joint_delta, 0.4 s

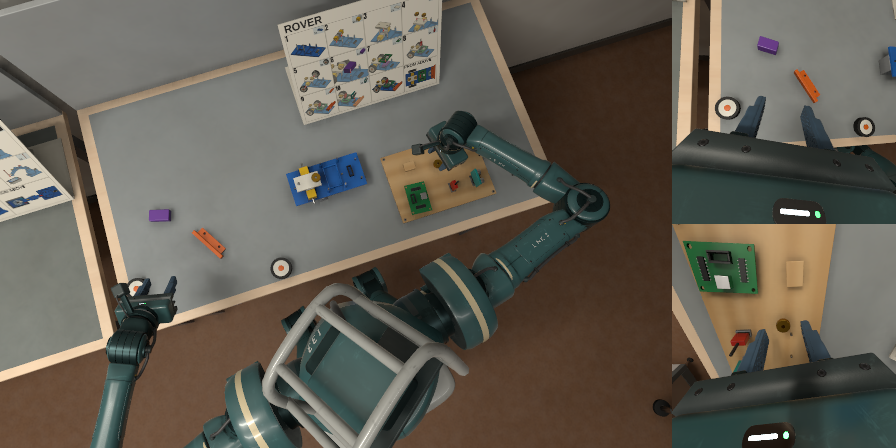R joints 67 88 -77 111 -94 81 -66, 360 -436 873, 0 0 -100, 100 -1 0, 46. L joints 54 100 -57 133 -97 46 14, 402 332 974, 56 -25 -79, -41 -91 0, 50. Torso joints 365. Base. Camera 167 -7 2008, 15 -9 -99, -49 -87 0

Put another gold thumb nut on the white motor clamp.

R477506486485491463414500 B500500500
